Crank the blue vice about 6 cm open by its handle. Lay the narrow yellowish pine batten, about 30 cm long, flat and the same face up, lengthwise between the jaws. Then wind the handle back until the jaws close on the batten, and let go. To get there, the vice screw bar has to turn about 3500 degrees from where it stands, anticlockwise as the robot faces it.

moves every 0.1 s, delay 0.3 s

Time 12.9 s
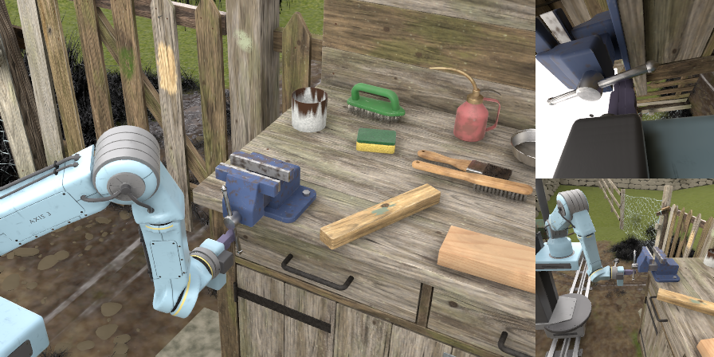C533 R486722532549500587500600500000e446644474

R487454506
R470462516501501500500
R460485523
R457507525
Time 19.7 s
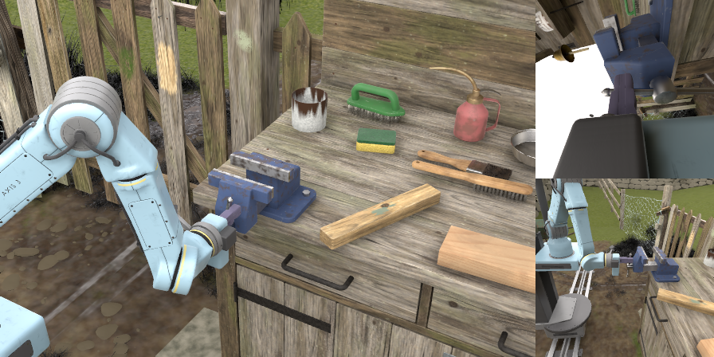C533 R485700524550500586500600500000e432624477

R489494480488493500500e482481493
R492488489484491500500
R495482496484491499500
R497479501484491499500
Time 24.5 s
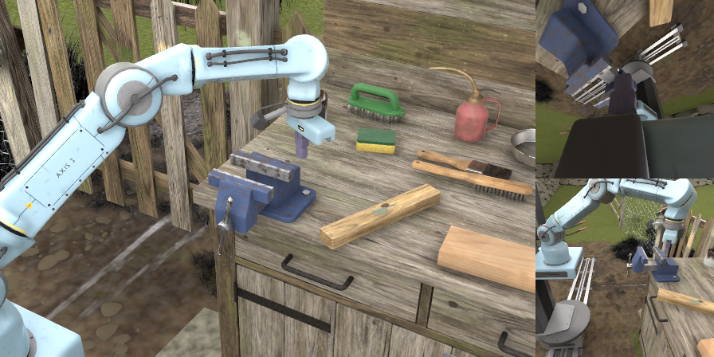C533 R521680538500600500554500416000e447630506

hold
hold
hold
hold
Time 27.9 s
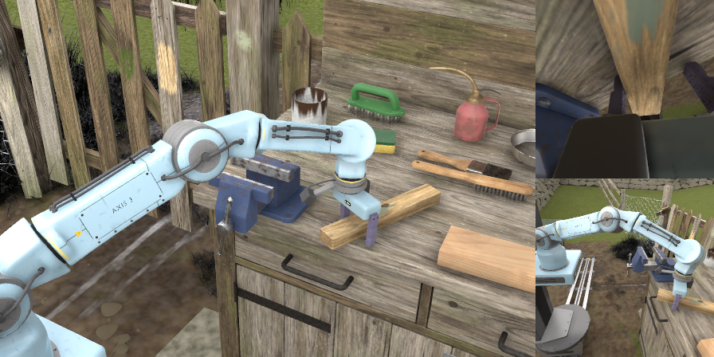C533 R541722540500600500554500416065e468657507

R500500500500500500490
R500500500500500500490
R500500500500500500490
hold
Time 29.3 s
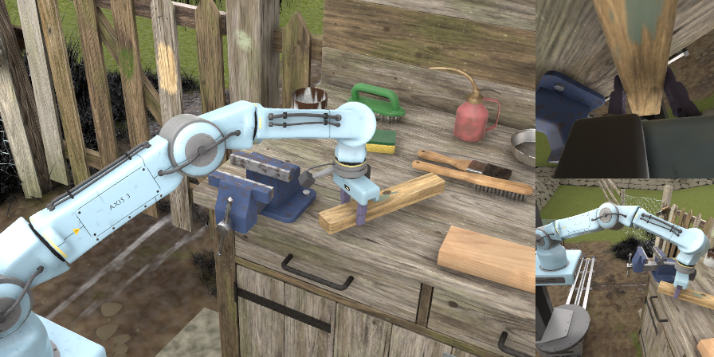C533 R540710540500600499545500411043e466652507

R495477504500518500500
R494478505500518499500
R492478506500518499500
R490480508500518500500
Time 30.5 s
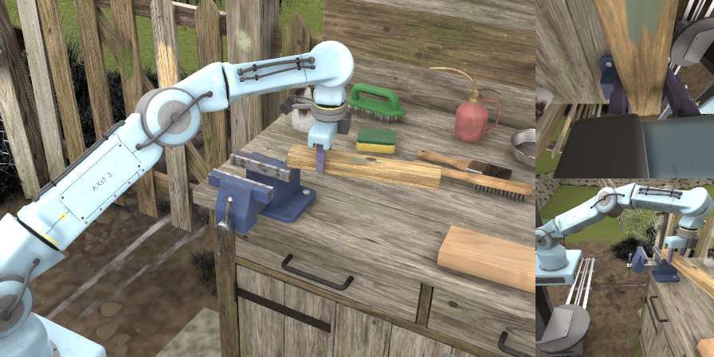C533 R527685549500600500463500407043e455641512

hold
hold
R500500500500500500500
hold
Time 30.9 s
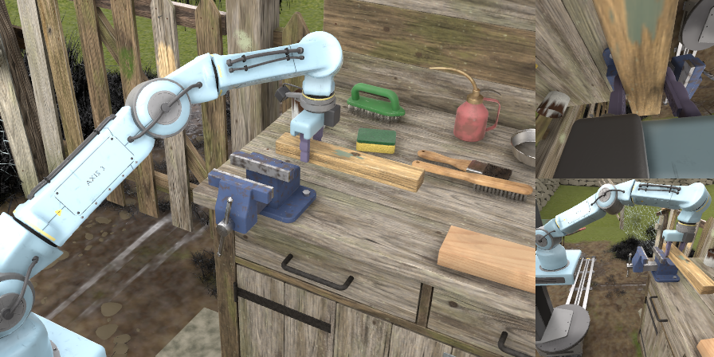C533 R523682552500600500450500414043e452639514

R500499500 B500501500
B500508500
B500521500
B500535500
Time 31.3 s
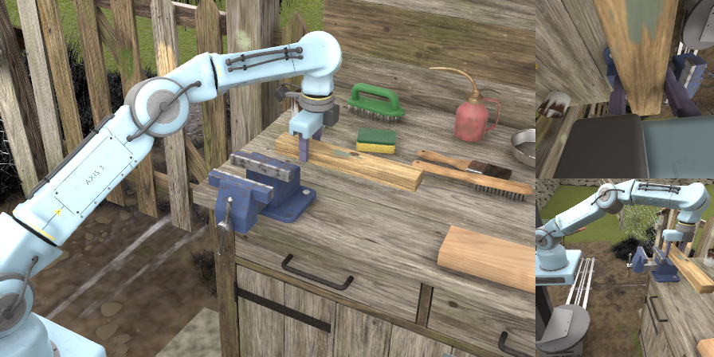C533 R523682552500600500450500414043e452639514

B501546500
B501554500
B500557500
B500554500
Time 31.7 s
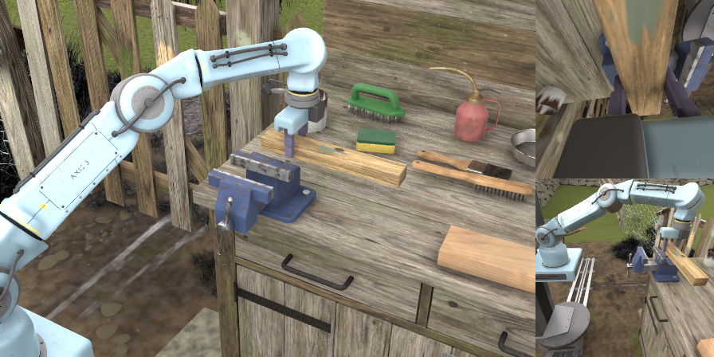C533 R512682559500600500450500414043e440639521

R501500499 B500549500
B500539500
B500526500
B500511500
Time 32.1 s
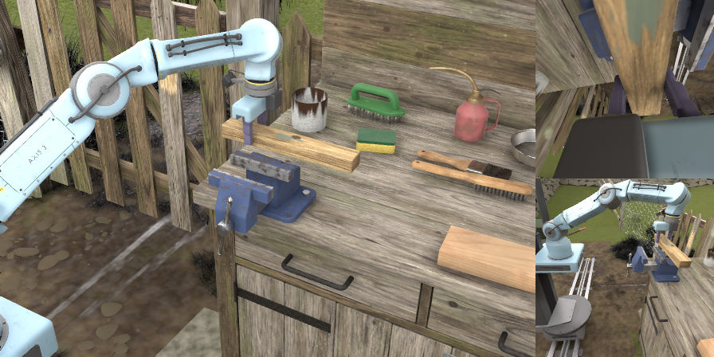C533 R491682571500600500450500414043e420639533

hold
hold
hold
hold
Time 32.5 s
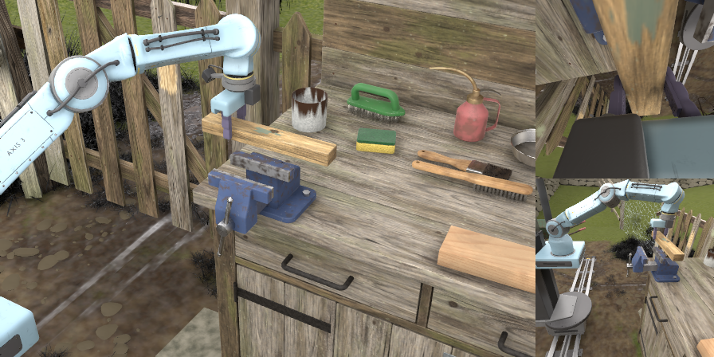C533 R485682574500600500450500414043e413639536

hold
R493500492
R485502484
R478501479
R478505478
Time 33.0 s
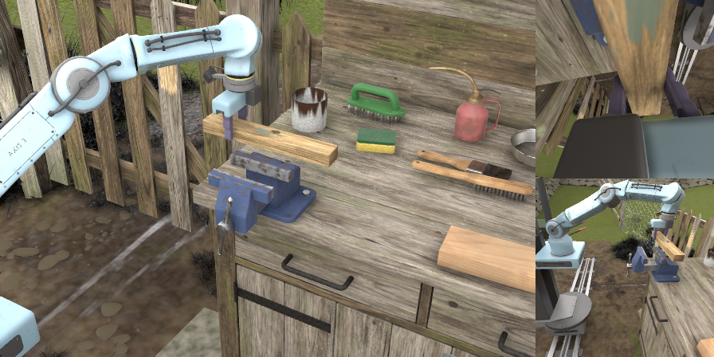C533 R484683573500600500450500414043e412637536

R484513483
R491521490
R496526496
R498527499
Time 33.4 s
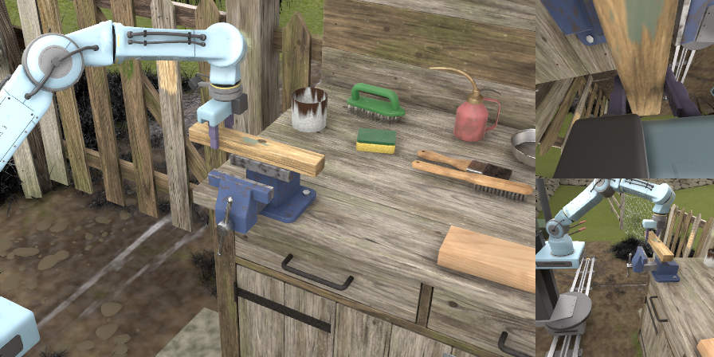C533 R476685565500600501450501414043e401624534

R500527500
R500527500
R500522500499501499500
R500515500
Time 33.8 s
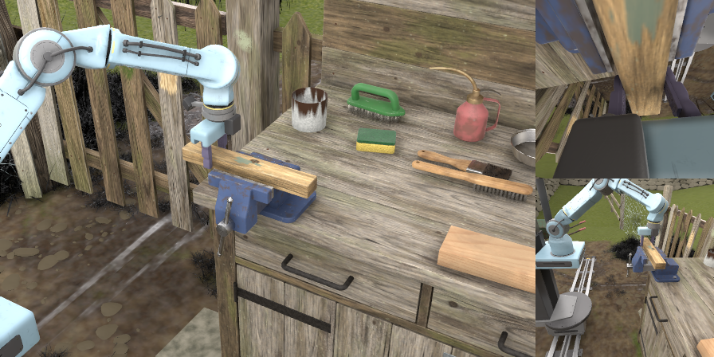C533 R475697564500600500450500414043e401626536

R500510500
R500506500
R500503500
hold
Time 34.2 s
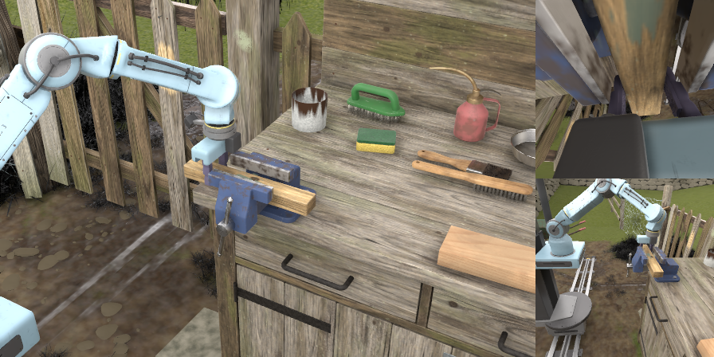C533 R475706564500600500449500414043e402629537

hold
R500500500500500500521
hold
hold
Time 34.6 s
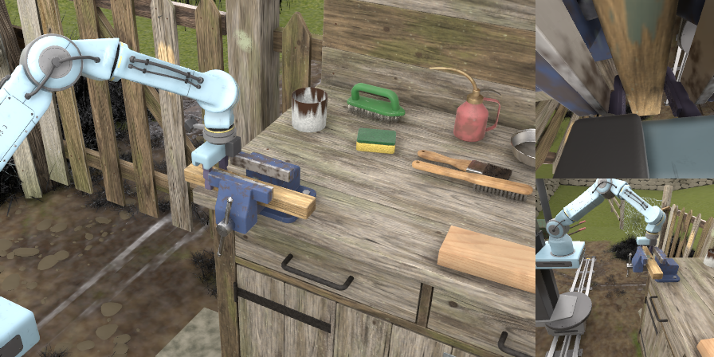C533 R475707564500600500449500414043e402629538

R501498501
R501492502
R501485502
R501476501
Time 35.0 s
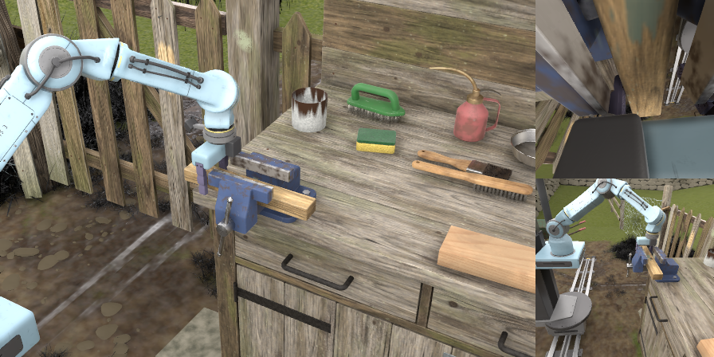C533 R475706564500600500449500414064e402629538

R501470500
R501469500
R500475500
R500486500
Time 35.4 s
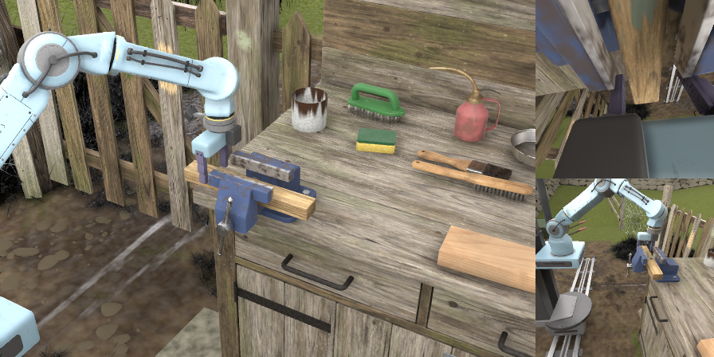C533 R475697564501600500449500414064e401626536

hold
hold
hold
hold
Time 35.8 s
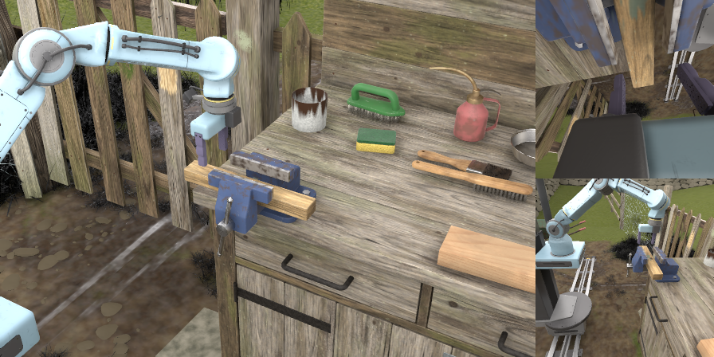C533 R475690564501600500449500414064e401625534

R498499497503499499460
R495498493506499497460
R492497488510500494460
R490497485514500492460
R489495481515500491460
R489495480515500491500
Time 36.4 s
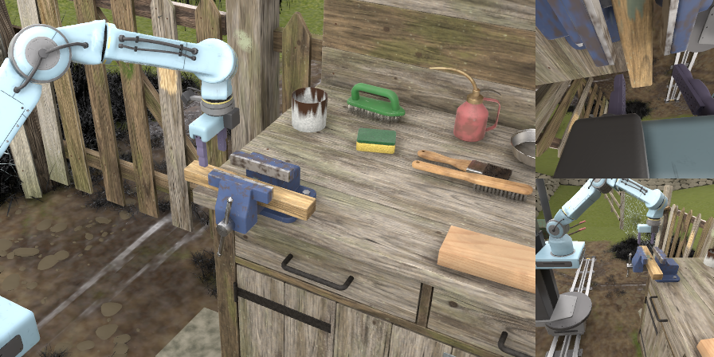C533 R473689561505599509450510414040e396618530

R488495481516500491500
R488495481516500491500
R488494480515500491500
R489494481515500492500
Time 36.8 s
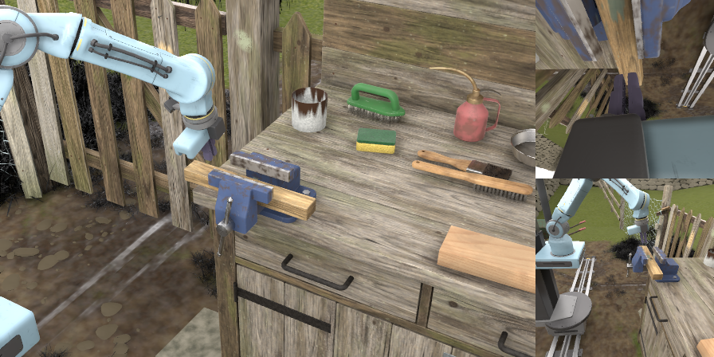C533 R469688554517594529453534419000e389605516

R489495481515500492500
R489495480515500491500
R490497481515500491500
R492499481514500492500
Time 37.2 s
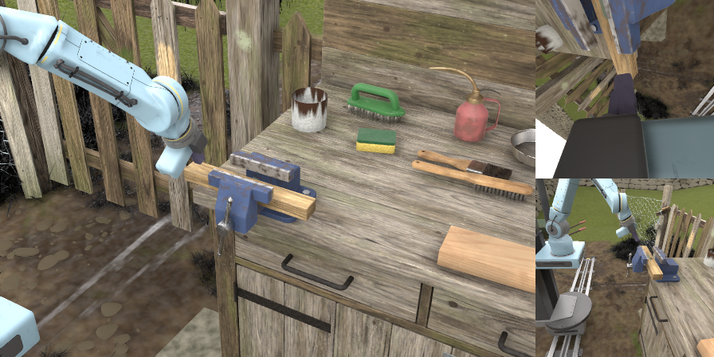C533 R464685546529582550459558430000e384597499

R494501480514500492500
R497502479515500491500e510501485
R500506479516500491500
R503509480516500491500
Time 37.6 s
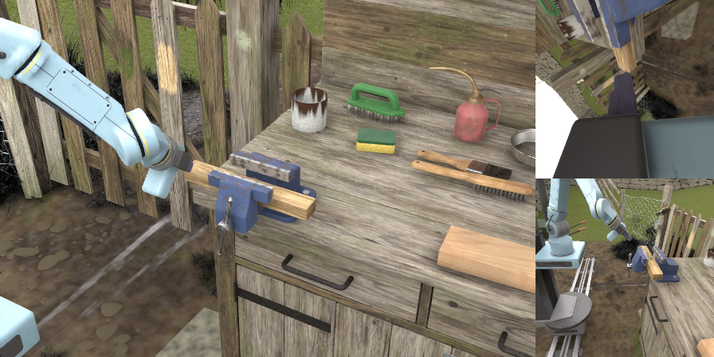C533 R460684537538564566467577445000e383595490

R506511482515500490500
R508512483515500490500
R510514485516499490500
R511514486516499491500
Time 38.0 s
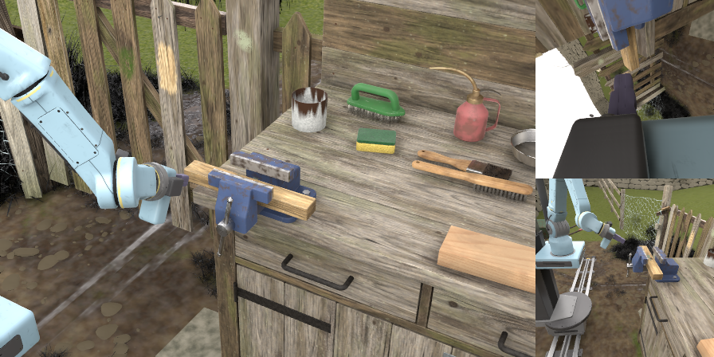C533 R460687528546541579479591465000e394599485

R511514487515500491500
R509512489513500492500
R507509492510500494500
R504505495506500496500
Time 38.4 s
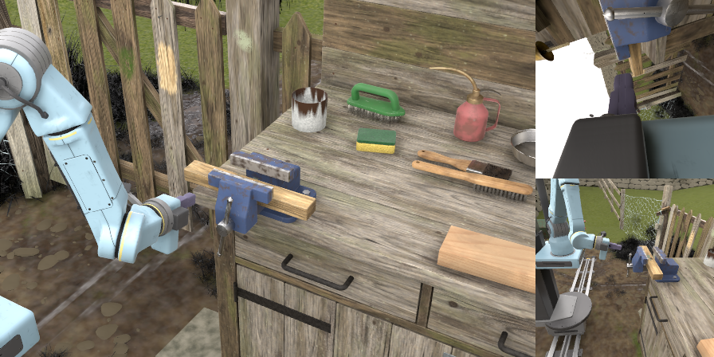C533 R465694521550515586492599487000e414611479

R501502498
R500501500501500500500
hold
hold
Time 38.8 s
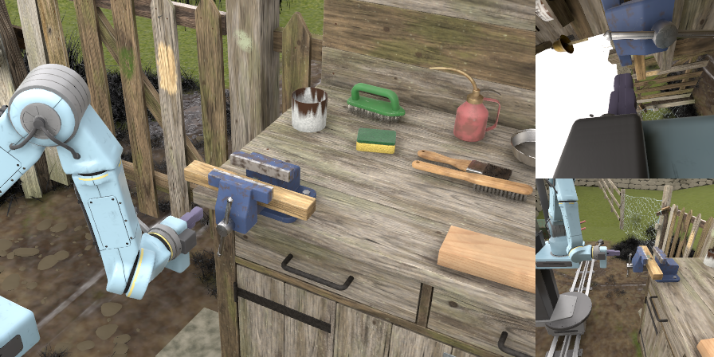C533 R467697518550500586500600499000e421618474

R505503509
R511507517
R514508521
R513506520
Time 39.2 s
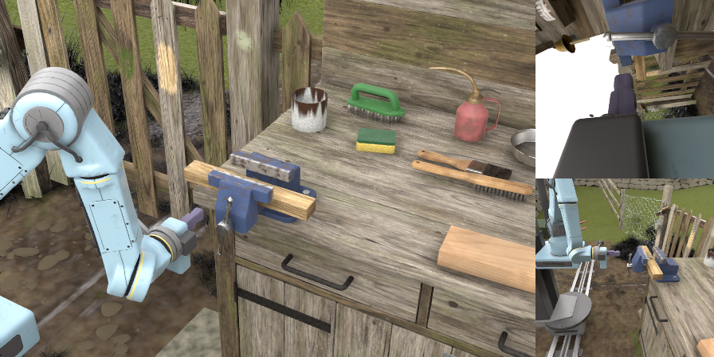C533 R468698519550500586500600500000e422619475

R512504519
R511502515
R513498504
R518496493
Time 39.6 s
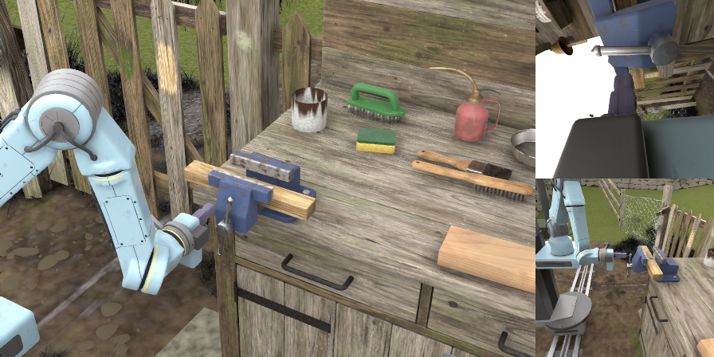C533 R473700527550500586500600500000e425623481

R524501486
R529510483
R532526482
R527540485
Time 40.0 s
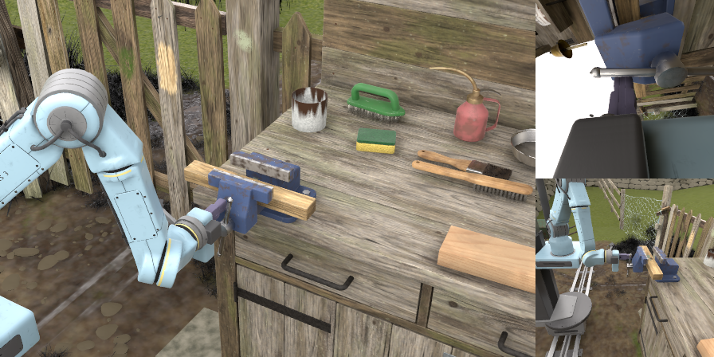C533 R480700528550500587500600500000e427624482

R509549495
R488548506
R471537517
R459521524
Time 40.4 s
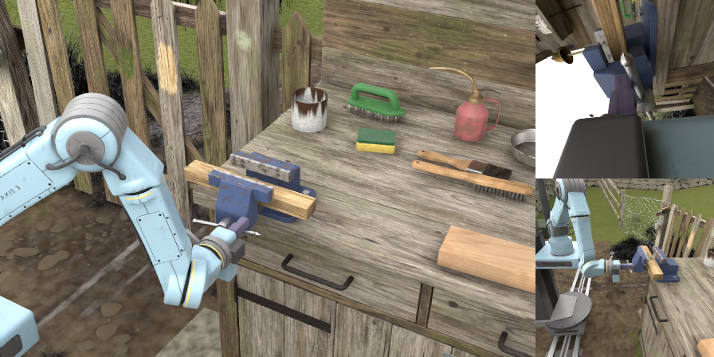C533 R490714522550499587500600501000e437638479

R457495527
R460475525e483472511
R474458517e474459508
R491450508e469455505
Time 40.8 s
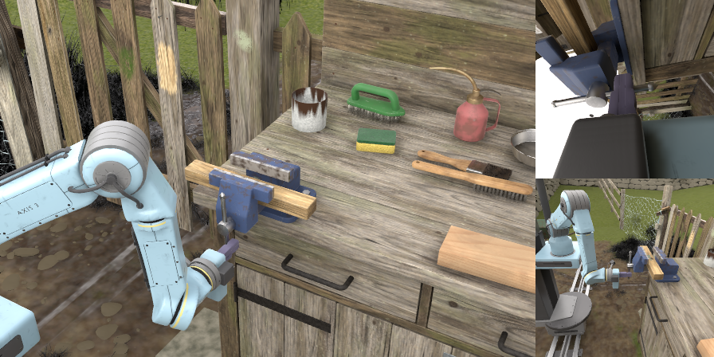C533 R478722530552500586500600501000e439642482

R515454493
R531465483
R542489477
R543509475
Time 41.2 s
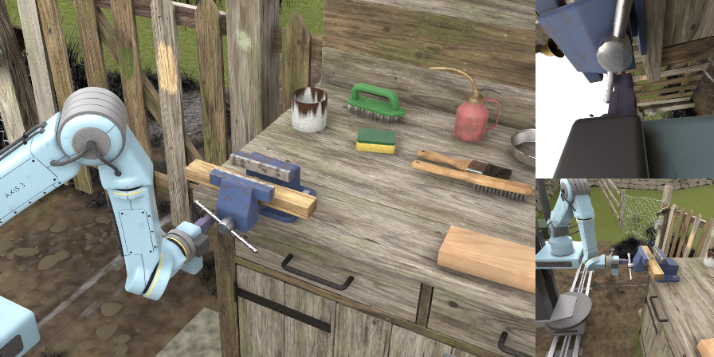C533 R472706534550500586499600500000e428626483

R536529479
R522545486
R500550500
R481547511
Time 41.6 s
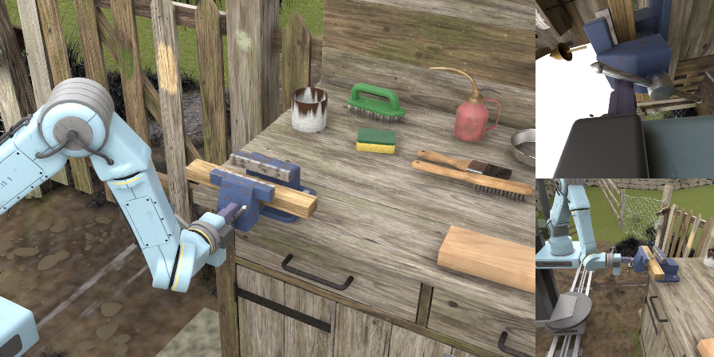C533 R488704525550500587500600500000e432631479

R465532521
R457511526
R459486525
R465468522
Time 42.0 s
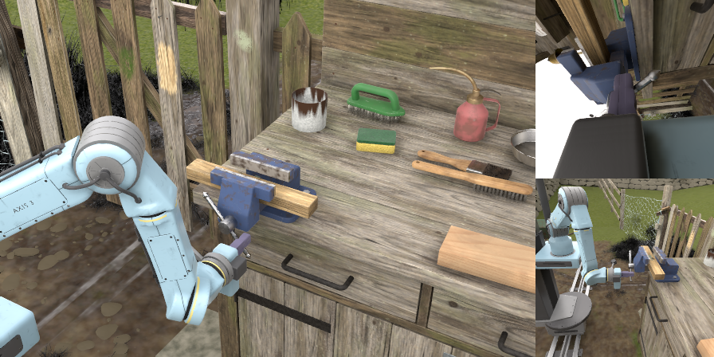C533 R486722526551499586500600501000e440644480

R481455513e472457506
R501450501e470457499
R523458488e478470493
R537475479500500499500
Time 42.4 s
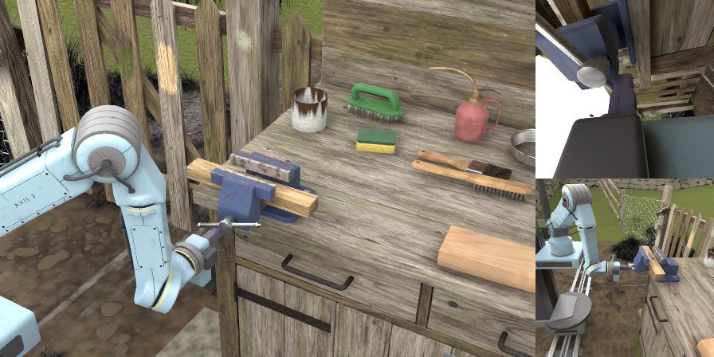C533 R472715535551500586499600500000e432632484

R543499476
R541518476
R530538482
R514550491
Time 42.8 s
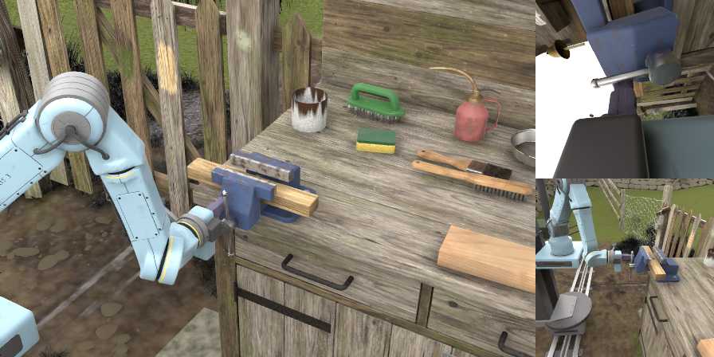C533 R482701530550500587500600500000e428626481

R491549504
R477544512
R479528511
R491511505
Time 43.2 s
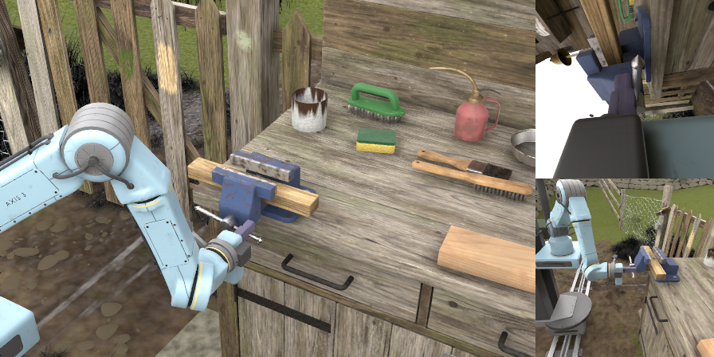C533 R491717526550499586501600501000e438641478

hold
hold
hold
R481497512
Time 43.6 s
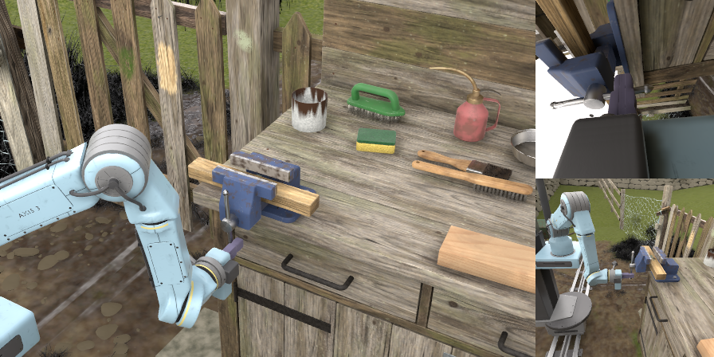C533 R485724529551500586500600500000e441645479

R464490522
R460473526
R472457519
R491451507e471457502
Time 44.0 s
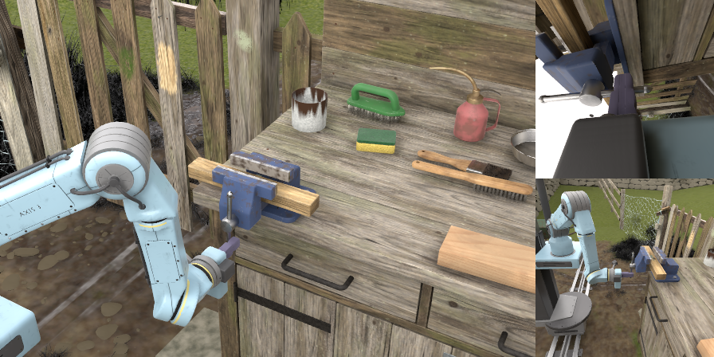C533 R479723532552500586500600500000e439643481

R511451495e472462494
R530463484e484478490
R542482477
R543508475
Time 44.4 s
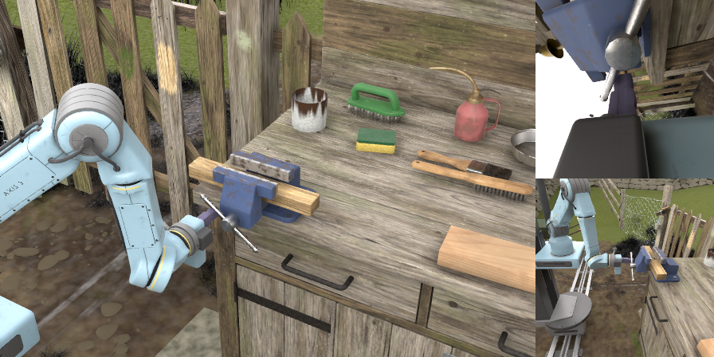C533 R476703535550501586499600500000e428626483

R539527477
R524543486
R505551497
R483546510
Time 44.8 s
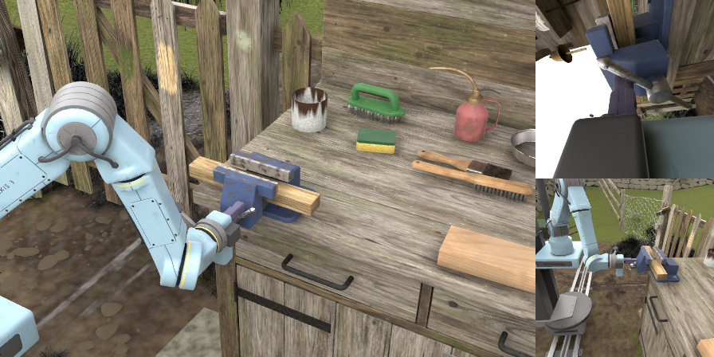C533 R490705528550500587500600500000e432631479

R468537518
R458513525
R458491526
R465469522
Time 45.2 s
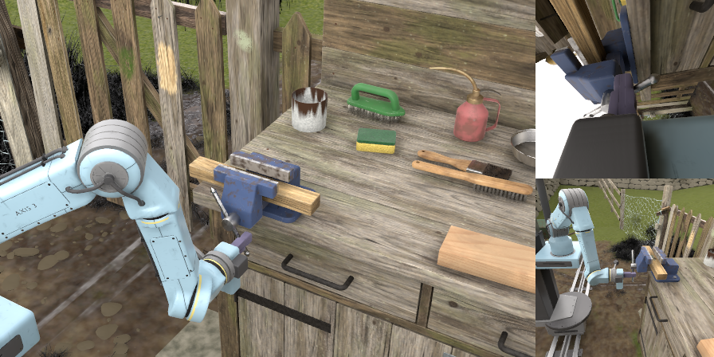C533 R486723530551499586500600501000e440644479

R477455515e473458507
R499450503e471458499
R520455490
R536473480
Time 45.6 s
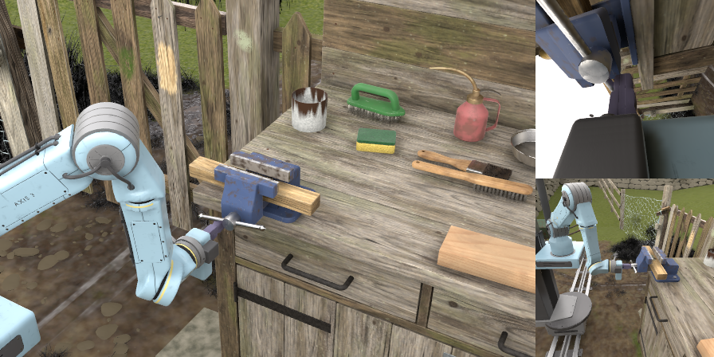C533 R474713538551501586499600500000e433633484

R544493475
R542516476
R535535479
R515548491
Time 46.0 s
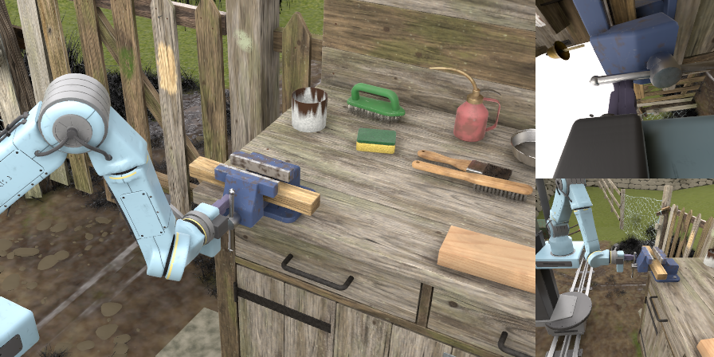C533 R485701532549500587499600500000e428626481

R495550502
R476541514
R463528522
R457503526e497495510
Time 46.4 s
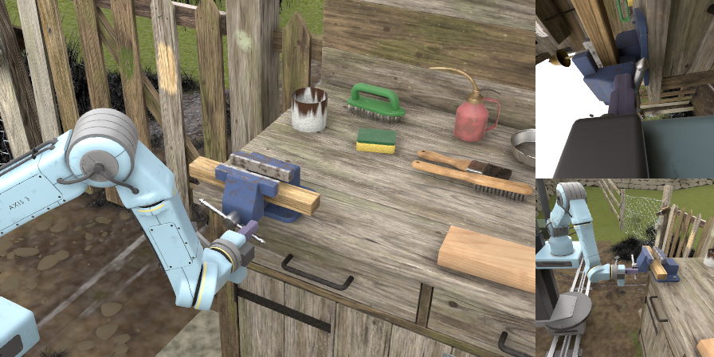C533 R491720529551499586500600501000e439641478

R459483525
R470464519
R484452511
R509452497
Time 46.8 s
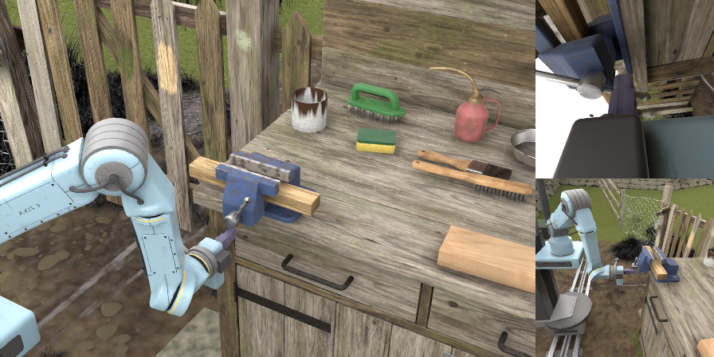C533 R478720536552500585500600500000e438640482

R527460486
R540483478
R544504474e513515484
R539525477e523530484
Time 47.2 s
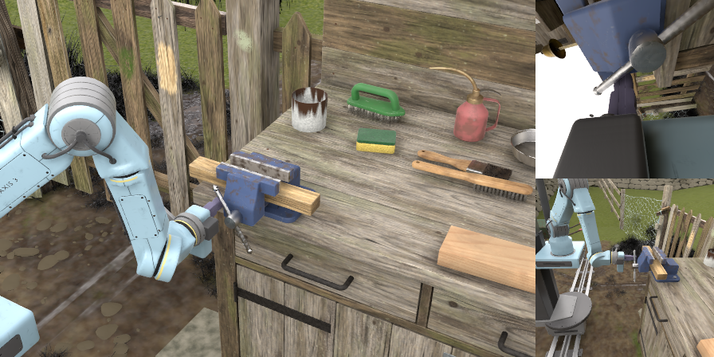C533 R479702537550500586500600500000e427625483

R529541482
R511545493
R497540501
R490530505
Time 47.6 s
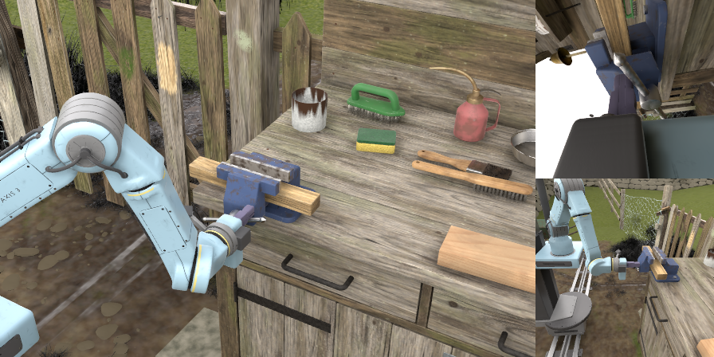C533 R494709529550500587500600500000e435636477

R488520507
R492511505
hold
hold
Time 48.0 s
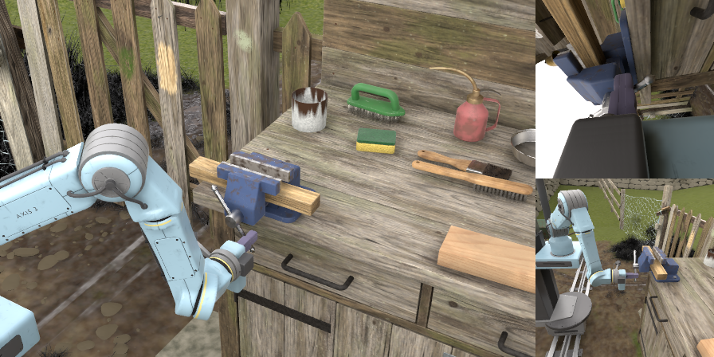C533 R492722530551500586500600500000e441645478

hold
R498502501
R497503502
R495504503
R495504503
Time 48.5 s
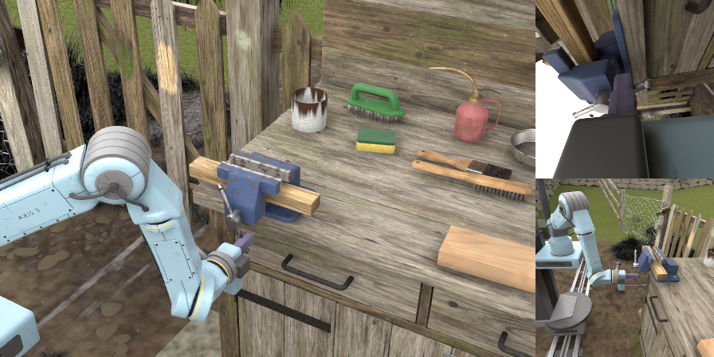C533 R491723531551500586500600500000e441646478

R495504503
R495503503
R494503503
R493504504
